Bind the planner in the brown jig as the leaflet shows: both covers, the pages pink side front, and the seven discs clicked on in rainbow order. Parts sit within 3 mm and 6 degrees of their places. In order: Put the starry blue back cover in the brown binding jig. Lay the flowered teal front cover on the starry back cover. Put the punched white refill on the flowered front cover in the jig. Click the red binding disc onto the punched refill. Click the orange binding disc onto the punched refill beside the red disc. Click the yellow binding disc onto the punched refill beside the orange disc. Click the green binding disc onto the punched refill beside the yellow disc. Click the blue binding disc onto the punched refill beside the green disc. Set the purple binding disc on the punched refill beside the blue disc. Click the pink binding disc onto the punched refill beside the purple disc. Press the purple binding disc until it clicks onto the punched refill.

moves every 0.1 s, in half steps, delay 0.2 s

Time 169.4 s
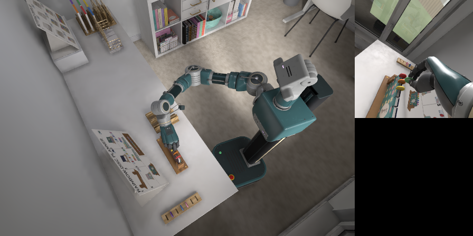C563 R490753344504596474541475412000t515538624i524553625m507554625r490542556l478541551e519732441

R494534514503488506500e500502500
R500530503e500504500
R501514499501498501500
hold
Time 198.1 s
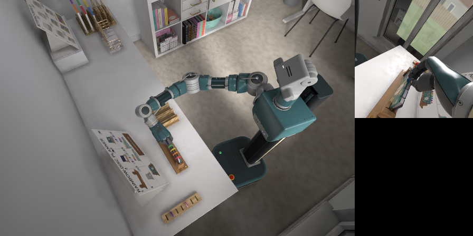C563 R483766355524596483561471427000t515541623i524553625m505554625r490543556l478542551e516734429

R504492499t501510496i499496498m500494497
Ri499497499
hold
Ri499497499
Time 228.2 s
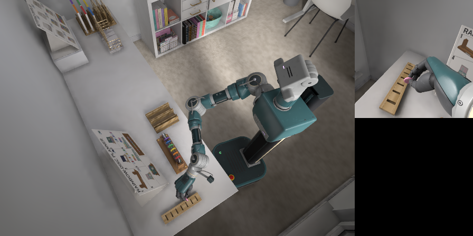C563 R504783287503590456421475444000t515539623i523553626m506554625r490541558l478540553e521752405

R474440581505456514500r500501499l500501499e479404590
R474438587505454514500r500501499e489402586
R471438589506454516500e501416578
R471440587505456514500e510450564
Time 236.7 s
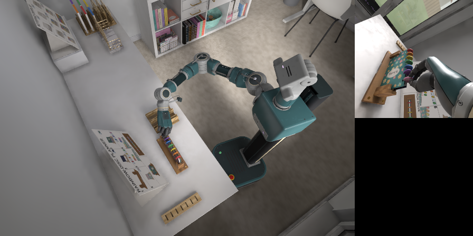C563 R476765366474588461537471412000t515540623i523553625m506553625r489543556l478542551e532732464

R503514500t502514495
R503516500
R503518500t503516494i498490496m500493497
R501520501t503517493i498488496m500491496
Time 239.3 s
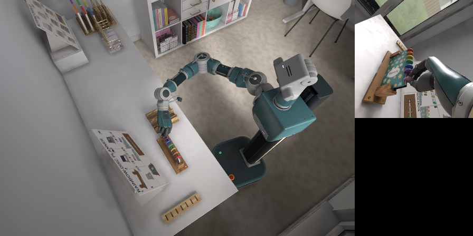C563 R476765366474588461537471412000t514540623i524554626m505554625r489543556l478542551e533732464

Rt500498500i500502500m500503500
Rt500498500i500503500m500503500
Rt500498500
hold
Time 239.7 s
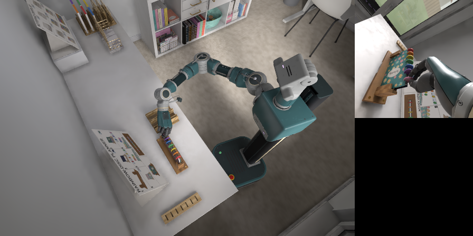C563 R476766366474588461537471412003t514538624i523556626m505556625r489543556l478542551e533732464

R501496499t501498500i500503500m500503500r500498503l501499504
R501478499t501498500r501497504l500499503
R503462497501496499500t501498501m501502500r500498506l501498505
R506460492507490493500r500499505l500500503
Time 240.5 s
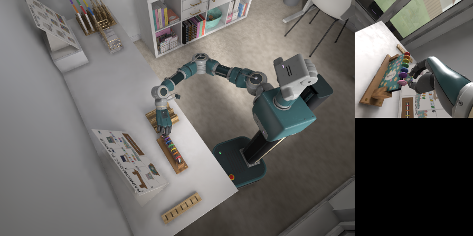C563 R477759365482591464542474413012t515533625i524561626m506560625r490540563l478540557e528729459

R509492483515482484500r500500502l501500501
R506504489512486489500
R505514493507492493500l500499501
R503512497
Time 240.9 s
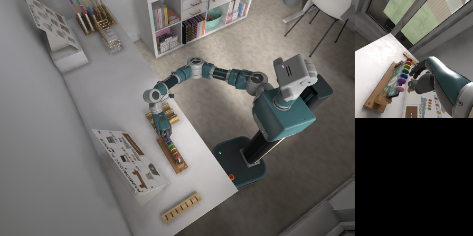C563 R479756361499596474552478417013t515533624i524561626m506560625r490540565l479540558e521726448

R504506499
R504502499
hold
hold
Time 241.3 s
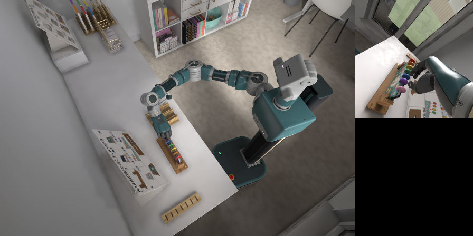C563 R479758361503597477554479419013t515533624i524561626m506560625r490540566l478539559e520726445

R507510496
R513522493
R512526495
R506522497
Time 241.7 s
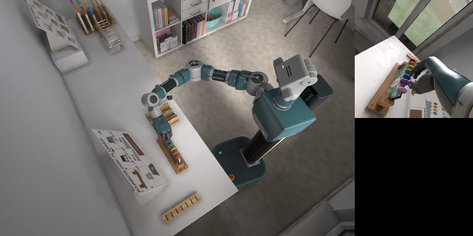C563 R480760360502597477554479418013t515533624i524561626m506560625r490540566l478539559e520727446

R501516499
R501510499t500503500i500496500m500497500
R503504500t500505500i500494500m500495500
R503504500t500505500i500493499
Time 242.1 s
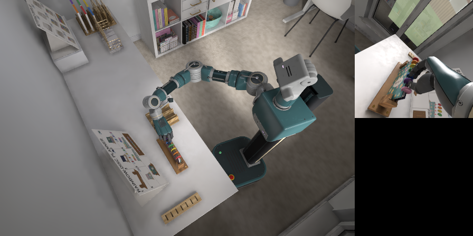C563 R481765360502597476554479418013t515533624i524560626m506560625r490540566l478539559e521729446

Rt500505500i500493499m500495500
Rt500503500i500496500m500495500
Ri500499500m500499500
Rt501509497i499497498m499498498r500501499l500500499
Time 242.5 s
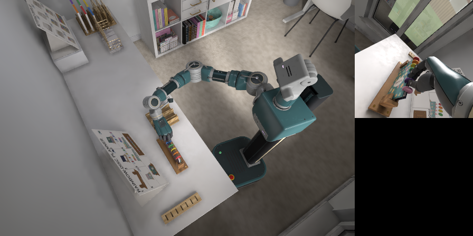C563 R481765360502597476554479418002t515537625i524554626m507554626r490540566l478539559e521729446

Rt502515494i498494496m499495496r500500497l501500497
R503494497t502518493i497491496m499493496
R501484499t502516494r500500497l501501497
R499480501t502513495m500495498r500500497
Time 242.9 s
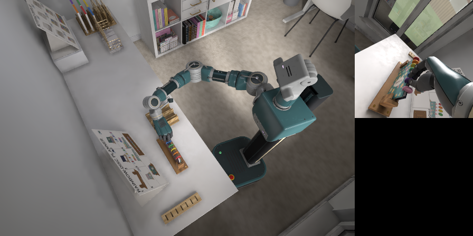C563 R481765360502597477554479418000t515540624i524554625m506554624r490540564l479539557e521729446

R497482503t502510496r500500497l500500498
R499488501t502510496m500495498r500500497l500500498
R500494500i499494498r500500497l500501498
Rt502511496r500501497l500501498
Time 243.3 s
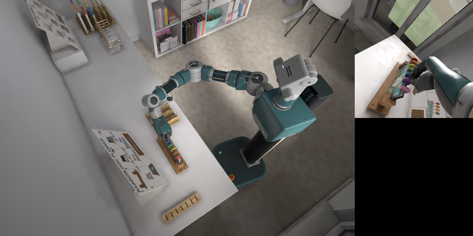C563 R480762360502597476554479418000t515545622i523551624m506552624r490540561l479540555e520728446

R503498500l500501498
R503498500m500495497r500501498
Ri498493497m500494497r500501499l500501499
Rt501504499i499497499m500498499r500501498l500501498
Rt501498500i501500500m499501501r500501499l500501499
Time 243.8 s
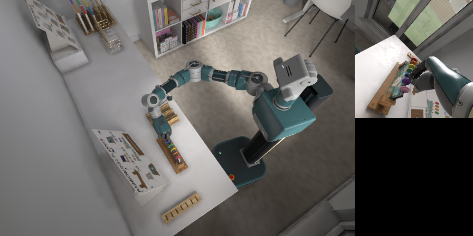C563 R480761361502597477554479418000t515545623i523551625m506551624r490541557l478541552e520728446

Rr499501500l500500501
R504498496t500497500i501502500m500502500r499500503l500500502e500496500
R507498493t500494501i501505501m500505501r500499503l501498505e500496500
Rt500492501i500507501m500507501r500499506l501498505e499498499
Rl500499503
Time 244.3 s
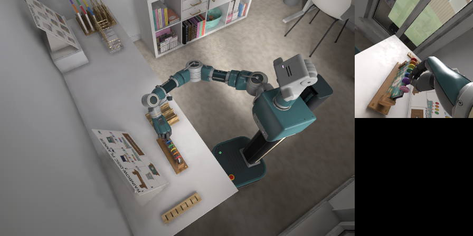C563 R480761360502597476554479418000t515542623i524552625m506553625r490542557l478542552e520728446

Rt500497501i499503500m501502500l500500502
Rr500500502l500500502
Rr500500502
Rr500500502
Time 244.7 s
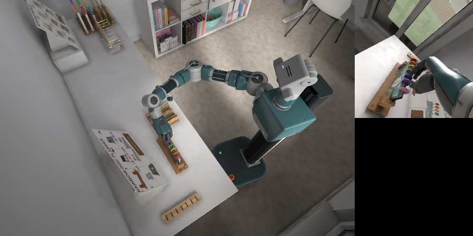C563 R480761360502597477554479418010t515534624i524559626m506559626r490541563l478540557e520727446

R503502497r500500502l501500501
R504510499
R504518499l500499501
R503518500l500499501
R501514499
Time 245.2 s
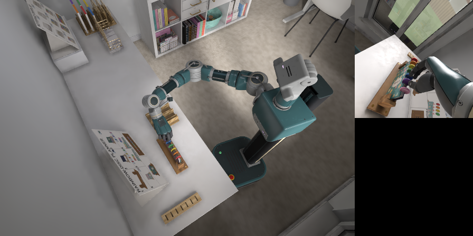C563 R480763360502597477554479418010t515534625i524559626m507559626r490541566l479540559e520728446

R503510497
Rt500504500i500496500m500497500
R503502500t500506500i500494500m500495501
R501502501t500506499i500493499m500495500
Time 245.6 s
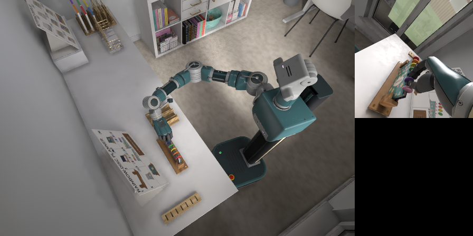C563 R480766360502597476554479418009t515535625i524559626m507558625r490541566l478539560e520729446

Rt500502499i500496499m500499499
Rt501508497i499496498m499497497r500500499l501500499
Rt502515495i498494498m499494497r500500497l501500497
Rt503519493i498493497m499492496
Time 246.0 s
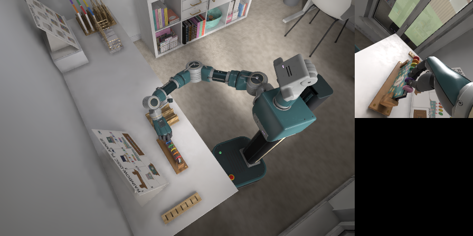C563 R480766360502597476554479418003t515537625i524554626m507555625r490541566l478539560e521729446

Ri498492497r500500497l501500497
Rr500500497
Rt502517494l500500498
R503492500r500500497l500500498
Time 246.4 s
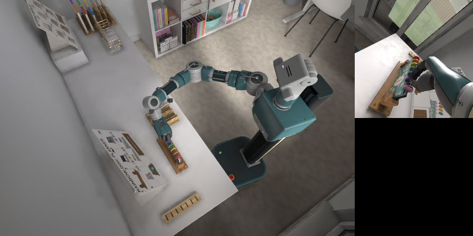C563 R480766360502597477554479418000t515539624i524554626m506555625r490540562l479539556e521729446

R503484500
R501478499m500492496r500501497l500501498
R501480499
R503486500
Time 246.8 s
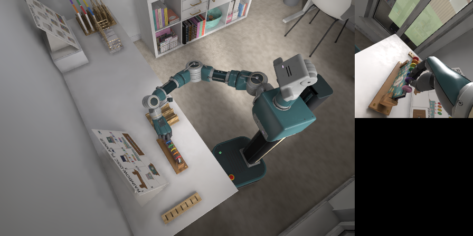C563 R480764360502597477554479418000t515539624i524554626m506555625r490540559l479539554e520729446

Rr500501498l500501499
R501496499
R501498499
Rr499501499l500501499
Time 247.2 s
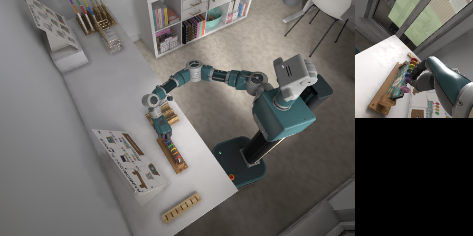C563 R480762361502597477554479418000t515539624i524554626m507555625r490542557l478541552e520728446

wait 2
R500504500499510490500
R497508500499518482500
R497512500501512486500
R501512499
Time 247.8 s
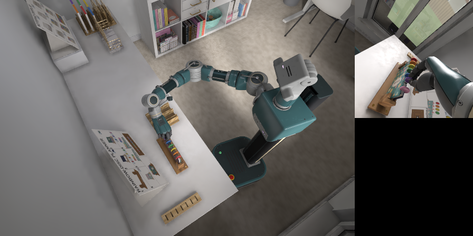C563 R480762361505597476551477417000t515539624i524554626m507555625r489543556l478542551e520728446

R503510497
R503506500
hold
hold
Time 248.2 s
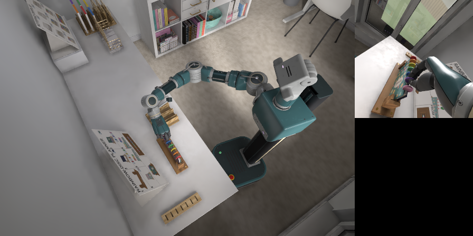C563 R479765361510597476545474415000t515539624i524554626m507555625r489543556l478542551e521730446

hold
R501504499t503522491i498489496m498489495
R501508499t504523490i497489495m498489494e499498499
R503512500501500499500i497489495
R504514502t504524489
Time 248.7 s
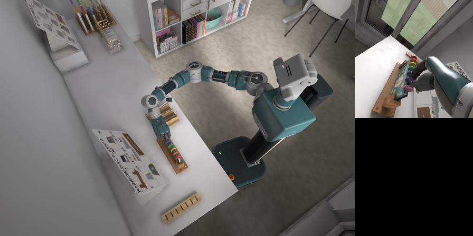C563 R479765361509597476545474415000t515539624i524554626m507555625r489543556l478542551e521730446

R504516502
R503518500
R503518500t503522491i497487495m500488495
hold
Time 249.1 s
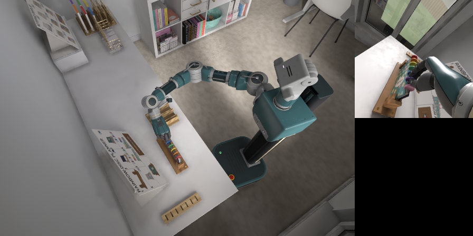C563 R480766361510597476545474415000t515541624i523555626m505555624r489543556l478542551e521730446

hold
R503506500t503519492i498487495m500488495
R501496499t503518493i499488495m500489495
R503490497t503517493
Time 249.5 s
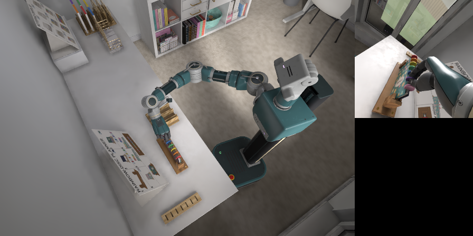C563 R479766361510597476545474415000t514541624i523555626m505555625r489543556l478542551e521730446

R504486499t503517493i498489495
R504486499t502517493i497490496m501491495
Rm501492496
hold
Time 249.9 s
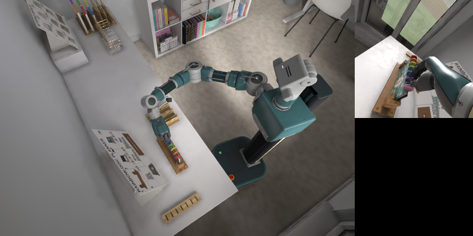C563 R479765361510597477545475414000t515540624i524554625m505554625r489543556l478542551e520729445

Rt502517494
hold
Rt501516494
hold
R503502500
R503508500t501512495i499493497m499494497
R503508500t500504499i500498499m500498499
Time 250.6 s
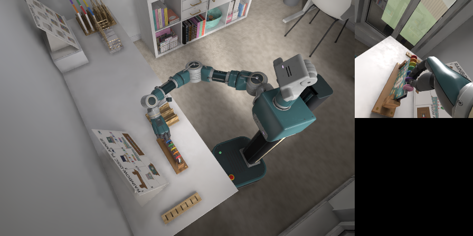C563 R479764361510597477545475414000t515540624i523554626m507555625r489543556l478542551e520729445

R503504497t500499500i500501500m500501500
Rt500499500i499501500m500501500
Rt500498500i499502500m500502500
Rt500498500i500503500m500502500
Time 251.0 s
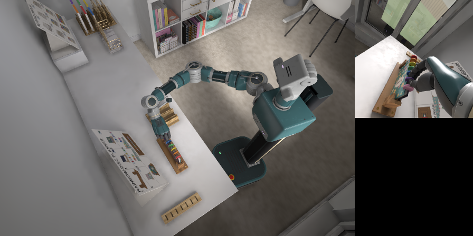C563 R479766361510597476545474414003t515538625i524556626m507556625r489543556l478542551e520730445

R503500500t500496500i500503500m500503500
hold
Rt500496500
Rt500495501
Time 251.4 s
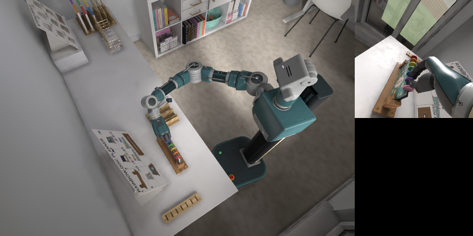C563 R479766361510597477545475414007t515537624i523559626m507558625r489543556l478542551e520730445

R503486500t500490501i500505500m500505500r500498502l500499501
R504456499499500501500t500483500i500510500m500510500r500498506l501498505
R511426498497498508500t500476499i500515500m500515500r500500505l501499504e498468510
R523410492496494517500i500513500m499513500r500500503l501498504e501462516
R532404487493492522500t500495500r500500502l501498503e502462517
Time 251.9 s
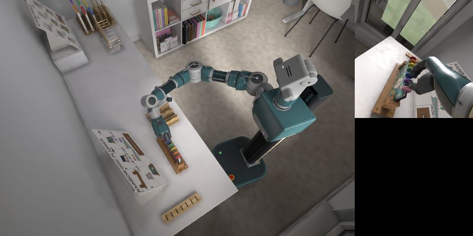C563 R479762361510597476545474415021t515528624i523564626m507564625r490541558l478541553e520729446

R535404484492490524500t500502501r500500502l501499503
R527424488495492518500t500504501r500500502
R513462493r500500502
R503490497500498503500r500500502l500500501
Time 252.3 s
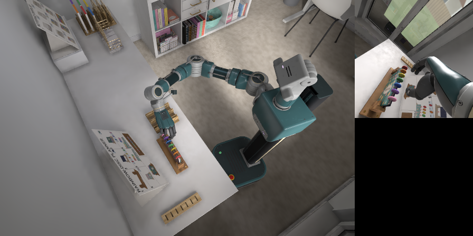C563 R483745359499596473552478418048t515514624i523577626m506577625r490541562l479538557e521720449

hold
Rr500500501
R504498499r500499501
hold
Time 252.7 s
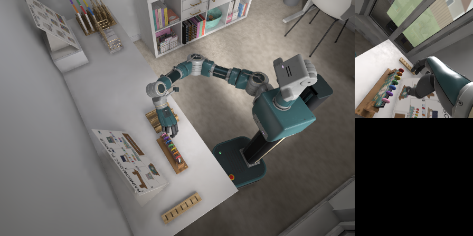C563 R485737358493596472556480420046t515517624i523577626m506577625r490541565l479539559e521719449

hold
hold
hold
hold
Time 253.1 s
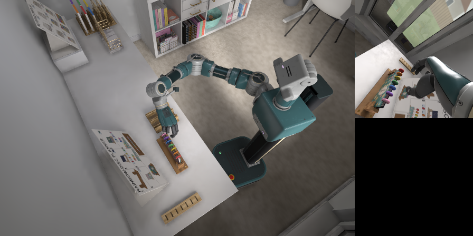C563 R486737358493596472556480420046t515517624i523577626m506577625r490540566l479539559e521719449

hold
hold
hold
hold
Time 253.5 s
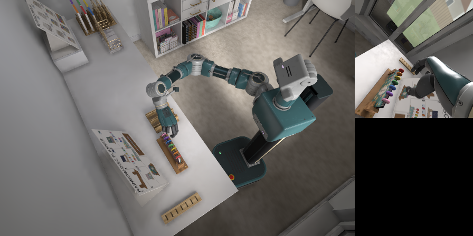C563 R485737358493596472556480420046t515517624i523577626m506577625r490540566l479539559e521719449

done
